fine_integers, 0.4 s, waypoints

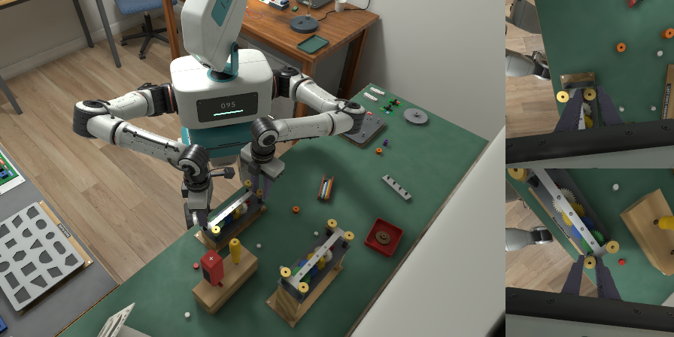R 464 -144 111, 0 0 -100, 98 -21 0, 23. L 406 47 111, 0 0 -100, 82 58 0, 32. Base. Camera 1070 -160 1029, -63 17 -76, 24 97 2
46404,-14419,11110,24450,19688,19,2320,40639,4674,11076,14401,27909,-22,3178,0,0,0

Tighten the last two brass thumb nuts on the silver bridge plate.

46390,-14425,11128,20889,23430,28,3520,40631,4663,11092,9740,29852,-15,3463,0,-1,3
